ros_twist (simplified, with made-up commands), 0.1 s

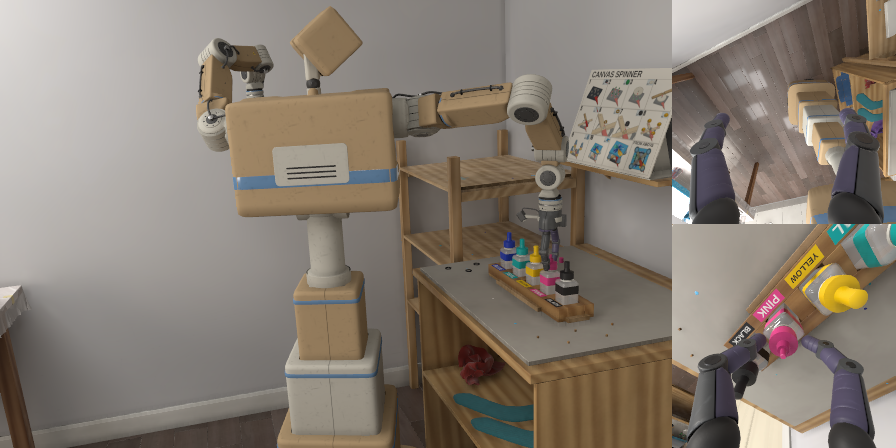R 3 -605 129, 0 0 -100, 88 -47 0, 41, tips 0 -29 146, 0 29 147. L 455 280 450, 0 0 -100, 0 -100 0, 126, tips 0 75 146, 0 -74 147. Base. Camera -1634 -292 679, 96 15 -24, 14 -99 -8

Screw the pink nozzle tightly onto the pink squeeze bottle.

right_twist: {linear: {x: -0.003, y: 0.004, z: 0.004}, angular: {x: 0.02, y: -0.04, z: 1.97}}
right_gripper: {position: 0.041}
right_thumb: {thumb_x: 0.000, thumb_y: 0.000, thumb_z: 0.000}
right_index: {index_x: 0.000, index_y: 0.000, index_z: 0.000}
left_twist: {linear: {x: 0.000, y: 0.000, z: 0.000}, angular: {x: 0.00, y: 0.00, z: 0.00}}
left_gripper: {position: 0.126}
left_thumb: {thumb_x: 0.000, thumb_y: 0.000, thumb_z: 0.000}
left_index: {index_x: 0.000, index_y: 0.000, index_z: 0.000}
cmd_vel: {linear: {x: 0.000, y: 0.000}, angular: {z: 0.00}}
